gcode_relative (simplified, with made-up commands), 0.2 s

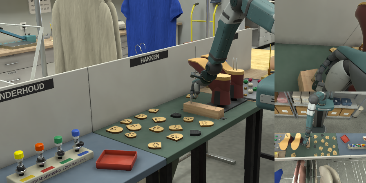R 658 -232 865, 25 19 -95, 71 -71 4, 0, tips 18 36 107, 19 51 108, 7 43 72. Base. Camera -359 1305 1440, 64 -71 -28, -75 -66 -4

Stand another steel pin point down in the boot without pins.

G91 G1 X0.0 Y0.0 Z8.8
M100 (thumb) -0.5 -3.3 2.3
M100 (index) -0.9 3.3 2.6
M100 (middle) 0.1 0.1 -2.6
